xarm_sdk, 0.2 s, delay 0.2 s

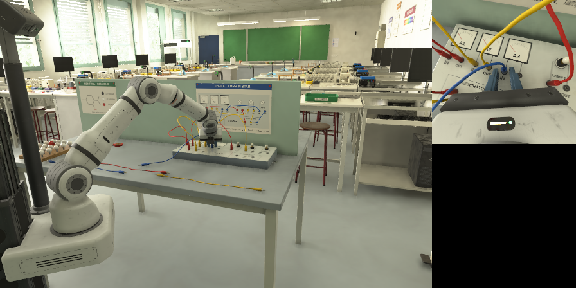R 670 454 61, 22 62 -75, 94 -33 1, 24. Base. Camera 260 -1012 525, 27 92 -29, 96 -29 -3
arm.set_servo_cartesian([669.9, 454.2, 61.2, 179.5, -41.3, 71.0])
arm.set_gripper_position(182)
base.move(0.0, 0.0, 0.0)

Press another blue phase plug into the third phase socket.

arm.set_servo_cartesian([654.1, 427.1, 90.8, 181.2, -39.4, 68.7])
